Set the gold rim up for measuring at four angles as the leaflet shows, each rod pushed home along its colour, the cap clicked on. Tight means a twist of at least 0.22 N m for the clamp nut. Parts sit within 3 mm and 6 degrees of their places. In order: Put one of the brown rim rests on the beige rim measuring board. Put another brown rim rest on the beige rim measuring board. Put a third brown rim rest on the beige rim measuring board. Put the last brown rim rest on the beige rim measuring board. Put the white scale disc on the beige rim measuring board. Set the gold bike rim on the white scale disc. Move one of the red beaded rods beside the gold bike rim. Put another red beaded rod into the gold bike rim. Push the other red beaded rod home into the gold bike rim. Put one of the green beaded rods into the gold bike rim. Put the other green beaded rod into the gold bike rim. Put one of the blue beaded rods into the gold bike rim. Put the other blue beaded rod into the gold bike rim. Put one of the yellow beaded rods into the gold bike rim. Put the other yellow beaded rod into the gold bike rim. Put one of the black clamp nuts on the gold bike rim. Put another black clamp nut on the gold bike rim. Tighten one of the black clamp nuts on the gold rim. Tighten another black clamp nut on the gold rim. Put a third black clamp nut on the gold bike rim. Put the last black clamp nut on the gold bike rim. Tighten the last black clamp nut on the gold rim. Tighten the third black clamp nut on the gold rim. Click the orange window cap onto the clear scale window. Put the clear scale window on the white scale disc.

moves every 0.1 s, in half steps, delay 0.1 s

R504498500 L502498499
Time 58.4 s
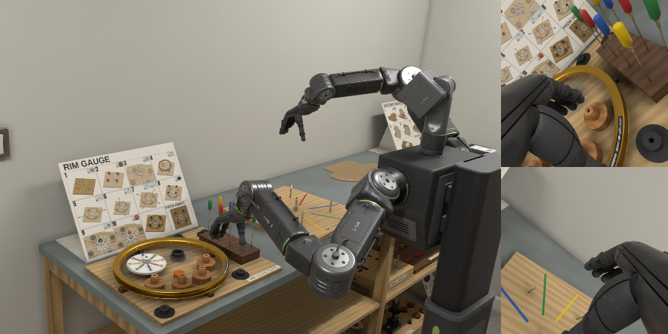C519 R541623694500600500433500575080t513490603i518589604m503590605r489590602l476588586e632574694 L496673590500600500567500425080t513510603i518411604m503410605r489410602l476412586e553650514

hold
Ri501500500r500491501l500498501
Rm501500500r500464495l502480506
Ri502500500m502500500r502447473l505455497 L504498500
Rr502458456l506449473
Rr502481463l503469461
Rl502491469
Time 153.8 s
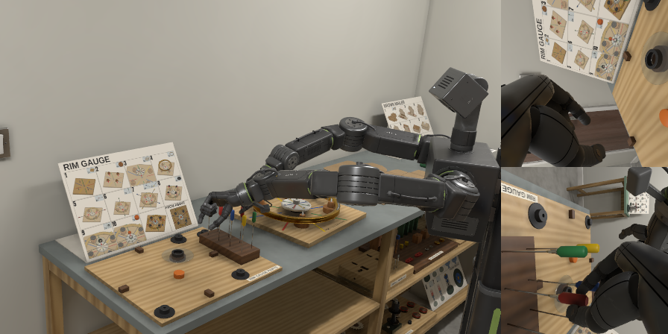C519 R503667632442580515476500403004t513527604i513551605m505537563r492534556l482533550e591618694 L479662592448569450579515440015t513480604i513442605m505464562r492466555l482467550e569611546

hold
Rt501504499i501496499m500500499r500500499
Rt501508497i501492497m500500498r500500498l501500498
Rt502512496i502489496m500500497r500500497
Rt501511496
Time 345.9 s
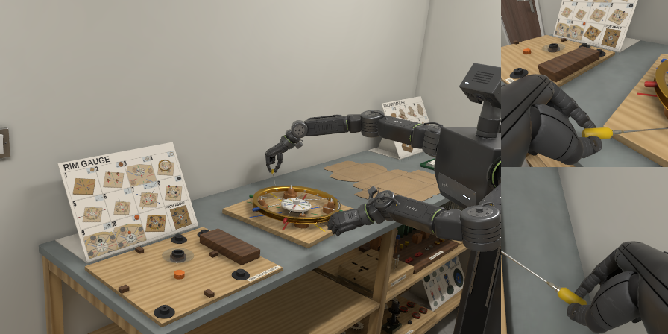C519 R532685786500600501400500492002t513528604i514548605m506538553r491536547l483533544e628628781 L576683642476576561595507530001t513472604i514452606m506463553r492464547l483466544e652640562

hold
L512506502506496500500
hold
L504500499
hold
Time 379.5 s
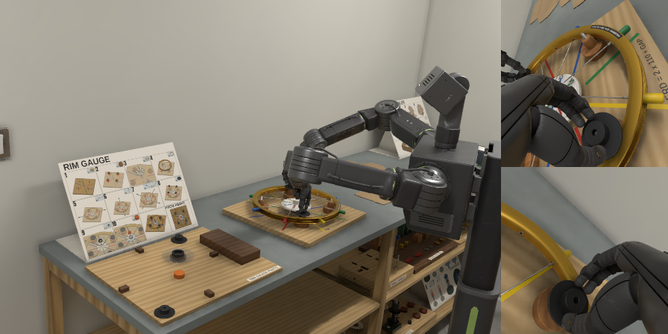C519 R549683747506600496426507566030t513518604i520561605m505561605r491534556l482533550e634612749 L555683683498600493474492404029t513482604i520440605m505439605r491466555l482467550e545616594

R502496499500374504500 L503496497504374499500
R501496497499370503500 L503496497504368500500
R500496500499366503500 L500496500504362500500
R498498501500360504500 L498498501503358503500
R498498501498358505500 L498498501503354503500e526494591
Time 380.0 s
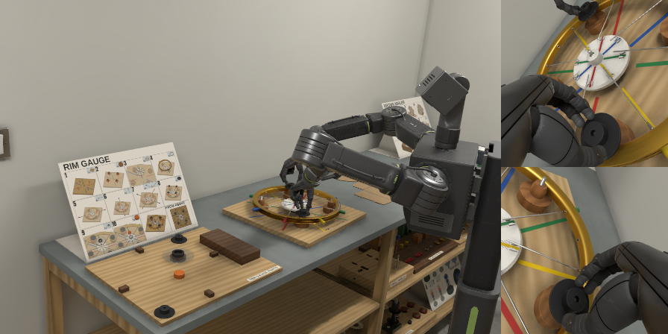C519 R550683748508600502401508485030t513518604i520561605m505560605r491534556l482533550e642618753 L555683683504600494557493418029t513482604i520440605m505439605r491466555l482467550e547607598

R499498496497356503500 L500498500501354504500e544472610
R500500494495366504500 L501500497499364503500e559454616
R501510493495402504500 L503510497499402503500e552464593
R501518493497454503500 L502518495499454503500e530484555
R502518495500524500500 L502518495499524503500e496504495
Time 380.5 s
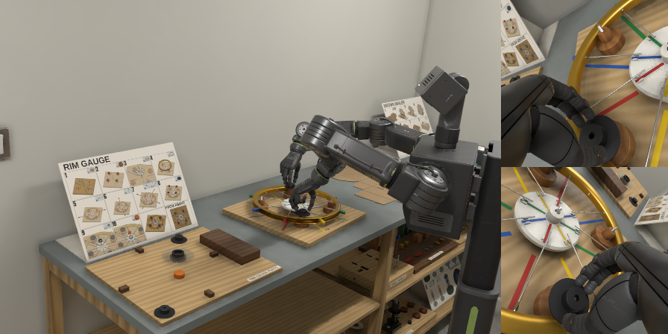C519 R549683748503600505446505416030t513518604i520561605m505560605r491534556l482533550e630627749 L555683684506600500599494489029t513482604i520440605m505439605r491466555l482467550e555602616

R500512496502582499500 L503512497498582501500e465528445
R502506499502620499500 L503506497500620500500e444552404
R500506500500636500500i500501501 L502506499500636500500
R500506500499640503500m500500501 L499506498500640500500
R502508499499638503500 L499506498500640500500i499501501
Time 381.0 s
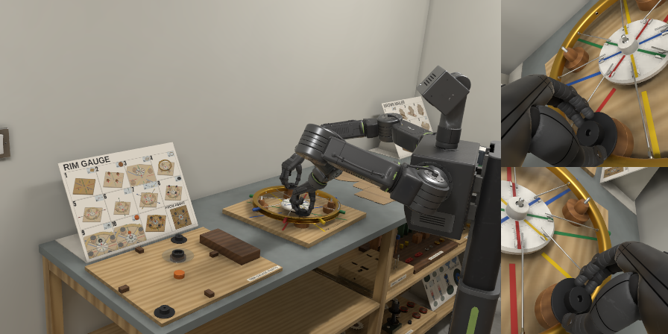C519 R549685748506600504409507459030t513518604i520560605m505560605r491534556l482533550e638624752 L555685683504600496577494437029t513482604i520439605m505440605r491466555l482467550e550606607

R502508499499630503500 L501506497499634498500
R502508499499622503500 L501506497499626498500
R500508500501620502500i499502501m500501500 L497506499500620500500e485548467
R500508500501622502500 L498508501502620499500
R501508502503626501500e437486471 L497508499502624499500i501501500
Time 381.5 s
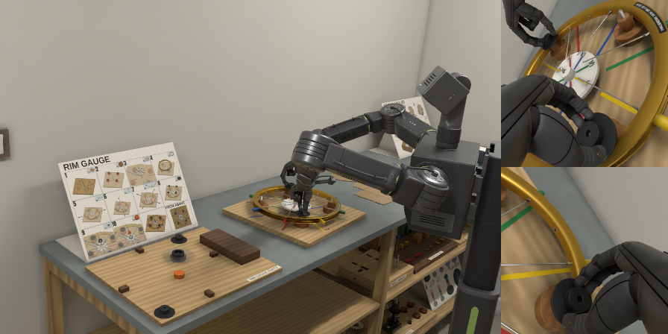C519 R549684747506600497410506542030t513518604i520559605m505560605r491534556l482533550e639616752 L555685683500600493501493400029t513482604i519439605m505440605r491466555l482467550e546608596

R501508502502632499500i500503501 L499508498501634497500
R503508501502636499500 L501508497501640497500
R503508501501640497500i500504501e398484438 L503508497501646497500
R504508499501630497500i500505501e399468426 L503506497500634496500e521544584
R504506499502594499500i500506501m500501501e421466437 L503506497501596497500i500502500
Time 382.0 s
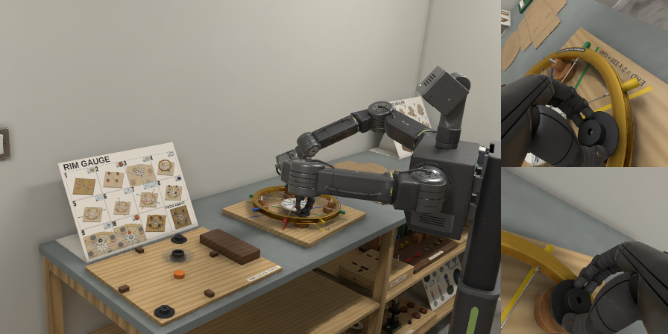C519 R549685748501600494476507597029t513518604i520558605m505561605r491534556l482533550e626614746 L555685683494600496423493437030t513482604i520438605m505440605r491466555l482467550e544627598

hold
Ri500506501m500500501 Li500502500
hold
Ri500507501
L502504499498502501500i500501501
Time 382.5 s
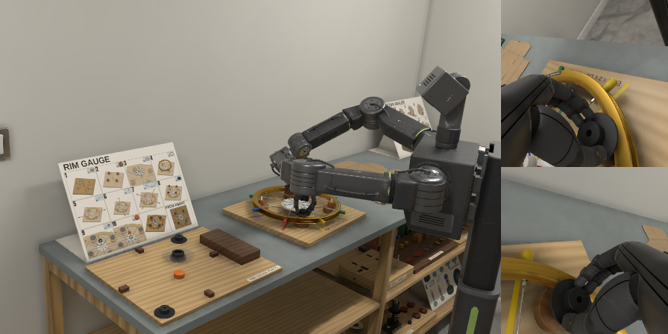C519 R549685747500600495507505600029t513518604i520559605m505561605r491534556l482533550e617609738 L555685683495600499407495464029t513482604i520440605m505440605r491466555l482467550e546629606

hold
Ri501507500
L499506498
R500504500i501507500 L499502498
R500492500 L499492498
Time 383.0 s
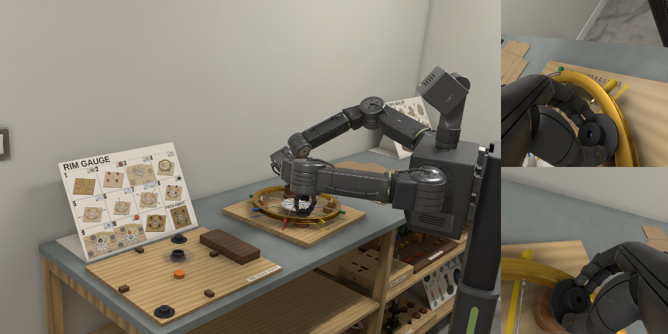C519 R550685747500600495507505600031t513518604i520563605m505560605r491534556l482533550e617609738 L555685683495600498407495464029t513482604i520441606m505440605r491466555l482467550e547629607

R502484499498488501500i500498500e507484501 L501484497501488502500
R502482499498448501500i500495500e533476517 L502484499501448502500i501500499
R503486497500406500500i500495500e561484538 L504486499501404502500i500499499
R504492494500374500500m500500499e588524564 L503492497500374500500
R502494495501364502500e597550571 L503494497502362499500
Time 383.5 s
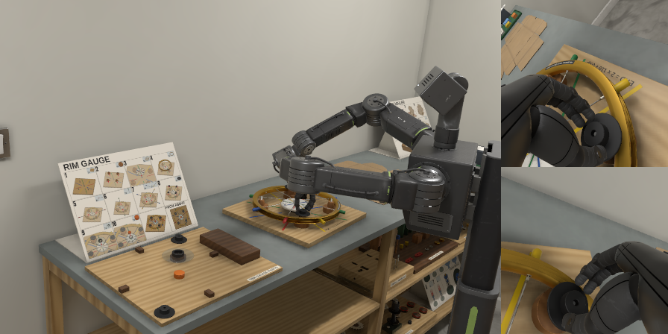C519 R549683748502600494479506597031t513518604i520562605m505561606r491534556l482533550e621606740 L555683683494600495421493439029t513482604i520440605m505440605r491466555l482467550e545626602

R502496499501366502500 L502496499504364499500
R501498502501372502500 L503496501504370499500e521378494
R501498502499376503500 L502498499504376499500e528386517
R502498499499380503500 L505498496504382499500e520432518
R502496499500380504500 L502498495504380499500e508484520
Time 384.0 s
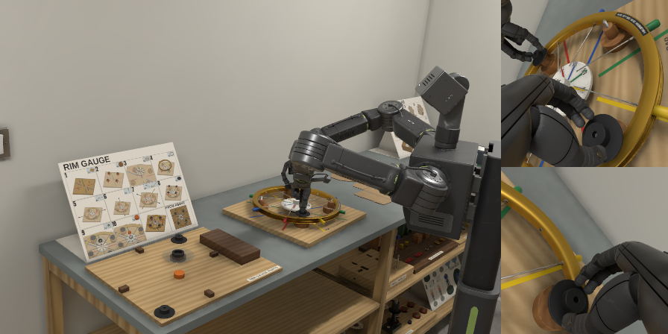C519 R550683747507600498411508545030t513518604i520561605m505561605r491534556l482533550e637613751 L555683683499600492498492400029t513482604i520439605m505440605r491466555l482467550e547607595

R500496500500376504500 L501498497504374500500
R497496499499370503500 L498496501505364502500
R497498499497362503500 L498496501503358503500e516504573
R499498498497358503500 L498496501501354504500e529494594
R501498497495354504500 L499498498501354502500e549472612
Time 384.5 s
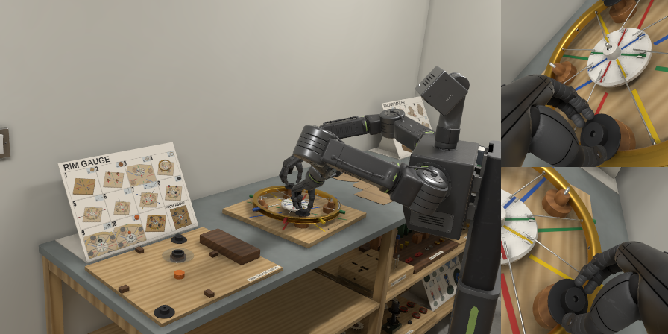C519 R550683748508600504408508462030t513518604i520561605m505561605r491534556l482533550e640620753 L555683683506600496575493434029t513482604i520439605m505440605r491466555l482467550e548605602

R502500495495366504500 L503502497499366503500e563458615
R501512493497406503500 L502512495499404503500
R501520493498462501500 L503520497499460503500e531486550
R501518493500532500500 L501518497499530503500e499498496
R500510496502588499500 L503512497498588501500e464524441
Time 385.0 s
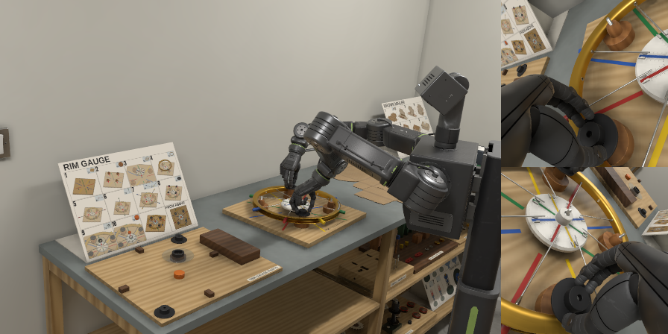C519 R549685748502600505451505413030t513518604i520561605m505561605r491534556l482533550e628628748 L555685683506600500600494495029t513482604i520439605m505440605r491466555l482467550e557600619

R502508499502624499500 L503506497500624500500e438554400
R500508500500638500500 L501506497499640498500
R500508500499640503500i499501501 L499506498500642500500
R502508499499636503500 L499506498500638500500
R502508499499628503500i499502501 L501506497500632500500
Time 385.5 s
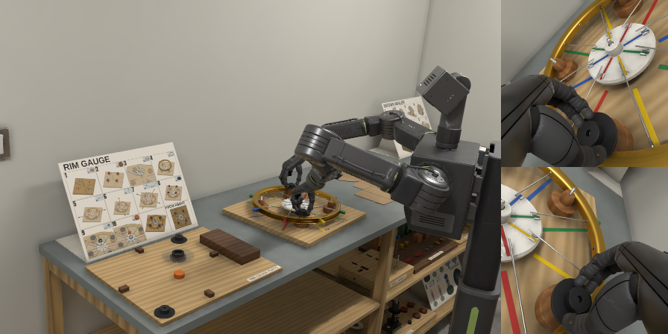C519 R549685747507600503403507476030t513518604i520559605m505561605r491534556l482533550e639622753 L555685683504600495565494424030t513482604i520439605m505440605r491466555l482467550e549605604

R503508501499622503500 L501506497499626498500i500501501
R501508502501620502500 L500506500500620500500e485540467
R501508502501618502500 L498506501502618499500i501502501e475596465
R501508502503620501500i499502500 L498508501502618499500
R501508502502626499500 L499508498501628497500
